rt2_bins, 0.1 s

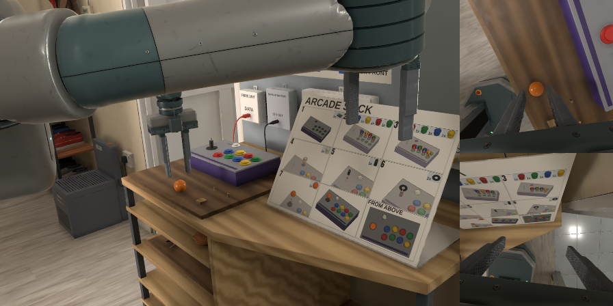R 677 -203 272, 0 0 -100, 0 -100 0, 128. L 444 325 74, 0 1 -100, 100 -5 0, 45. Base. Camera 125 -826 496, 37 88 -31, 91 -41 -8

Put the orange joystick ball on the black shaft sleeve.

0 128 128 128 128 128 128 0 128 128 119 128 128 128 166 128 128 128
